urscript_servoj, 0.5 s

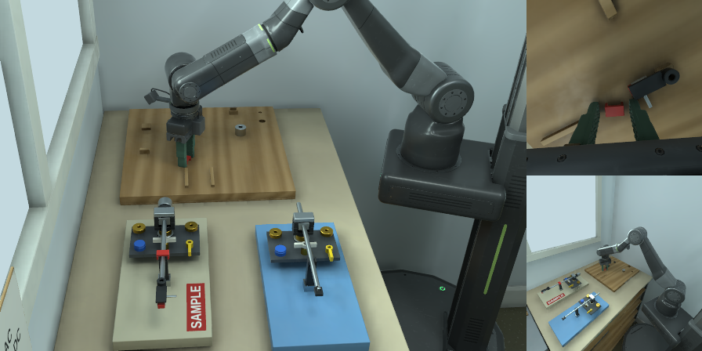R joints -28 55 63 0 62 32, 637 235 38, 0 -1 -100, -6 -100 1, 37. Torso joints 462. Base. Camera 162 1512 888, 18 -81 -55, -97 -24 4
servoj([-0.4924, 0.9669, 1.0999, -0.0030, 1.0786, 0.5505])
rq_move(170)
set_torso([0.462])
set_base([0.000, 0.000, 0.0000])

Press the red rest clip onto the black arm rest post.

rq_move(255)
set_base([0.000, 0.000, 0.0002])
